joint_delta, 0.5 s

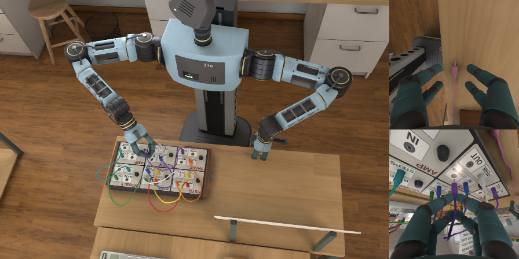R joints 100 72 -101 130 88 -45 -83, 457 -129 118, 40 54 -74, -79 62 3, 1, tips 19 -7 131, 19 10 132, -19 7 131, -19 -5 131. L joints 122 92 -127 139 -87 84 54, 308 278 43, -5 -14 -99, 99 12 -6, 44, tips 19 30 131, 19 -30 131, -19 -30 131, -19 30 131. Torso joints 646. Base. Camera 962 290 1383, -45 -19 -87, -26 96 -8

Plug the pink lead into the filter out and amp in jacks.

R496486494499473492518499t500510495i500484492m500488494r500513493 L500500500500500500500501t500500500i500500500m500500500r500500500 B500500500
